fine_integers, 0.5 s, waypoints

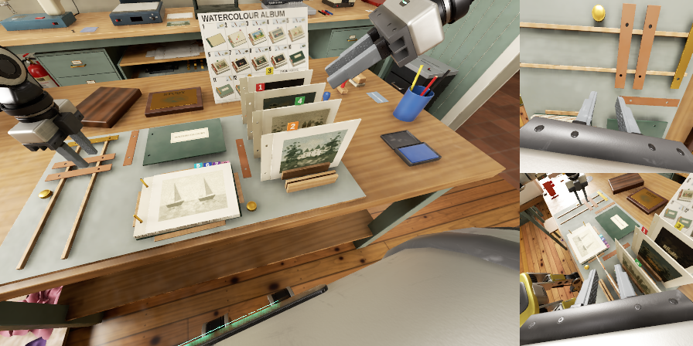R 376 -259 289, 33 63 -70, 88 -47 0, 30. L 552 269 100, -1 0 -100, 96 -27 -1, 34. Base. Head -20 52. Camera 111 -26 434, 58 -21 -79, -34 -94 0
37559,-25930,28913,-22110,-13320,-9188,3036,55186,26941,9973,-25002,-18977,179,3404,0,0,0,-3496,9066

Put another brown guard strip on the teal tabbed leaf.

37560,-25937,28908,-22107,-13320,-9186,3036,58871,33564,7351,-23427,-20903,75,3404,0,5,3,-3494,9064
